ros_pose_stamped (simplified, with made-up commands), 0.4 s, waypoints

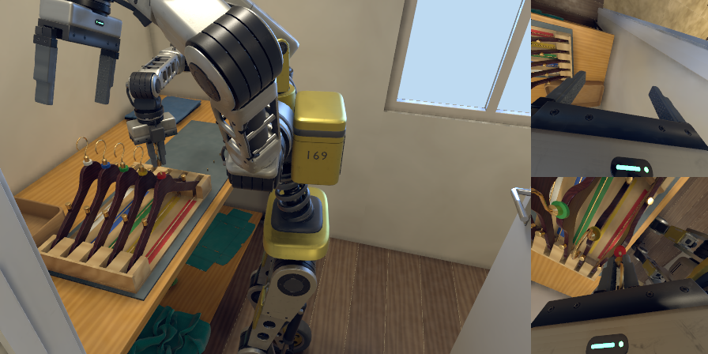R 345 -28 641, 0 0 -100, -78 -63 0, 12. L 302 305 957, 19 35 -92, 12 92 37, 110. Base. Camera -26 798 1166, 8 -83 -56, -99 -10 0
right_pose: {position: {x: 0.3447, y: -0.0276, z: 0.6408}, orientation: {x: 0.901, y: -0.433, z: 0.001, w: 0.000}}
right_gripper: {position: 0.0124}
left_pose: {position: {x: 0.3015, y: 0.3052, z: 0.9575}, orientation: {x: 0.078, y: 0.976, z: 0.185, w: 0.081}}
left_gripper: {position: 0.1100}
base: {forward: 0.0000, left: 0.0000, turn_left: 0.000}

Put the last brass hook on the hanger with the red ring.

right_pose: {position: {x: 0.3441, y: -0.0289, z: 0.6187}, orientation: {x: 0.901, y: -0.433, z: 0.001, w: 0.001}}
right_gripper: {position: 0.0000}
left_pose: {position: {x: 0.3016, y: 0.3052, z: 0.9574}, orientation: {x: 0.078, y: 0.976, z: 0.185, w: 0.080}}
base: {forward: -0.0001, left: 0.0001, turn_left: 0.000}
